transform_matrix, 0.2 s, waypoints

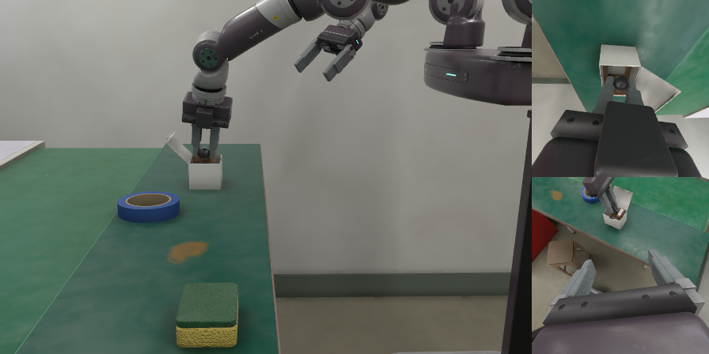R 379 -219 237, 66 35 -67, 57 -81 13, 94. L 629 -44 79, 10 -33 -94, 99 -6 13, 25. Camera 534 1132 332, -3 -97 -26, -100 3 0
right matrix: 0.495 0.571 0.655 0.379 0.467 -0.810 0.354 -0.219 0.733 0.131 -0.667 0.237; gripper: 0.094
left matrix: 0.101 0.989 0.104 0.629 0.942 -0.062 -0.329 -0.044 -0.319 0.131 -0.939 0.079; gripper: 0.025

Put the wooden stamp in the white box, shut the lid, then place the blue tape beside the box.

right matrix: 0.494 0.571 0.656 0.378 0.467 -0.810 0.353 -0.219 0.733 0.132 -0.667 0.237
left matrix: 0.103 0.989 0.110 0.629 0.942 -0.062 -0.329 -0.044 -0.318 0.138 -0.938 0.064; gripper: 0.015
